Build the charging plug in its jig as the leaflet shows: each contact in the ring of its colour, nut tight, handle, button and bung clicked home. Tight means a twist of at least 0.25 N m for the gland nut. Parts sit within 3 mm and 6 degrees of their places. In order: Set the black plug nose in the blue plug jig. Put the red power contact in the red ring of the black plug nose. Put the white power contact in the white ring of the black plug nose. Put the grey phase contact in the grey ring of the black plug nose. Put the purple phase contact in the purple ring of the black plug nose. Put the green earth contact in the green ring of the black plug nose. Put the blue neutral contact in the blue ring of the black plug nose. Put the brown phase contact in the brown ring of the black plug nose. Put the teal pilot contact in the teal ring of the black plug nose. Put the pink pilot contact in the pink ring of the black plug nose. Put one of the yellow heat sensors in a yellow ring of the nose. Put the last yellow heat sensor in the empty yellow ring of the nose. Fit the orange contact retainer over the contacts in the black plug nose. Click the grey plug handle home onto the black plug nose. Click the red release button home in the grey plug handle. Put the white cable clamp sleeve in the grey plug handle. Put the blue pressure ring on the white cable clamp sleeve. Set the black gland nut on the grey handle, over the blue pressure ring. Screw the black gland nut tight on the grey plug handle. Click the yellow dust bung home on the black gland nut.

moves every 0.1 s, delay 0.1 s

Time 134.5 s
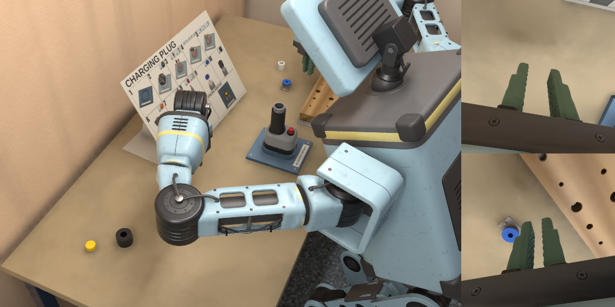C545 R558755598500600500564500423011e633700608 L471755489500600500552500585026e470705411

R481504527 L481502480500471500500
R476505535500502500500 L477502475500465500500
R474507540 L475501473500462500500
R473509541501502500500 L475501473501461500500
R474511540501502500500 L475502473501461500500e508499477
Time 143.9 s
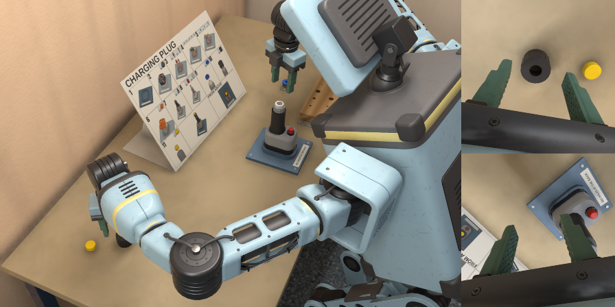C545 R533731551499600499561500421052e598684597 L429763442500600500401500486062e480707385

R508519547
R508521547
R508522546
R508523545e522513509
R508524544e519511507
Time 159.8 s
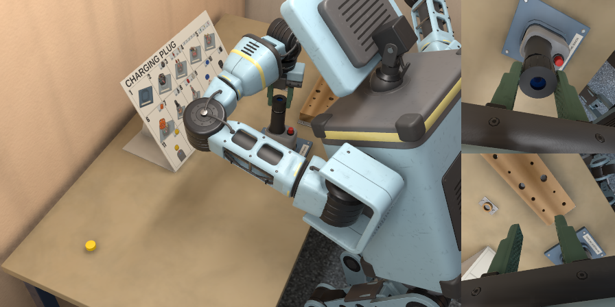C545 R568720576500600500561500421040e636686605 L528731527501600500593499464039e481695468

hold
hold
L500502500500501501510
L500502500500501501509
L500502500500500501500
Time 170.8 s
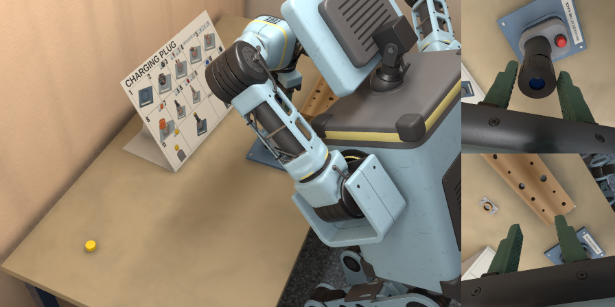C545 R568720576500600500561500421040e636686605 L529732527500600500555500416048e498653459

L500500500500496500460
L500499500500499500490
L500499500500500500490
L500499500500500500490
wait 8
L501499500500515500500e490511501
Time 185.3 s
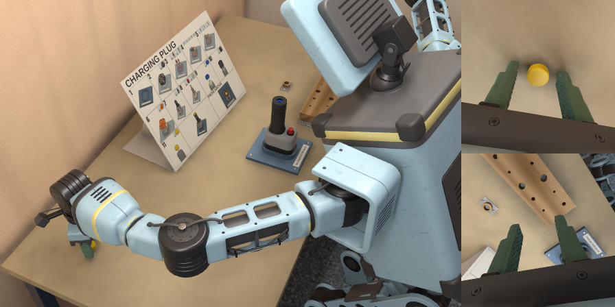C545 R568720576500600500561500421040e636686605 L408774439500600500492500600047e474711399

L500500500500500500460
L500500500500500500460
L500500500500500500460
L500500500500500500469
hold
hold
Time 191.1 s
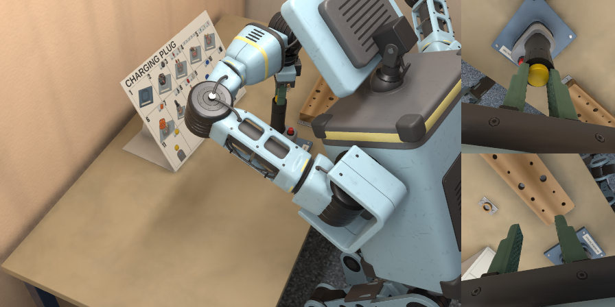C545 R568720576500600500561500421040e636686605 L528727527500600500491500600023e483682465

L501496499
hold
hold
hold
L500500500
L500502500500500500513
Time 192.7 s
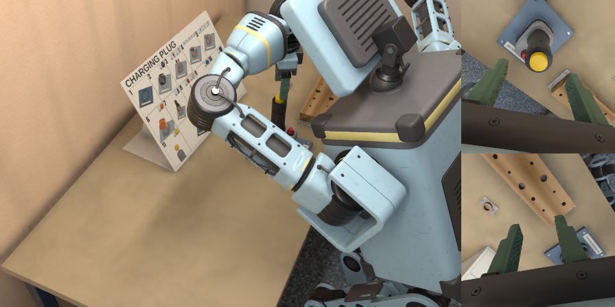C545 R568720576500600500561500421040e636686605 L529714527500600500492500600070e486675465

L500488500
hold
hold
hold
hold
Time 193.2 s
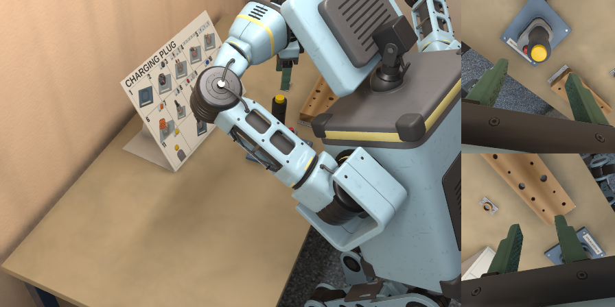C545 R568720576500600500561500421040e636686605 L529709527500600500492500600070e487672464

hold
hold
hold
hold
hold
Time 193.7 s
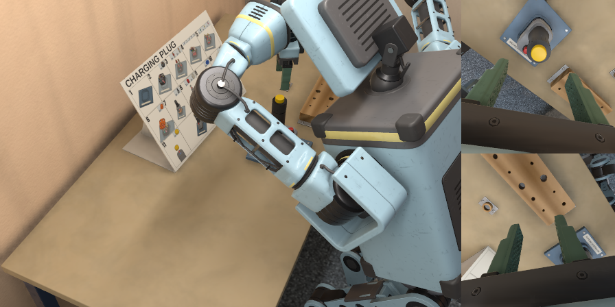C545 R568720576500600500561500421040e636686605 L529709527500600500492500600070e487672464

done
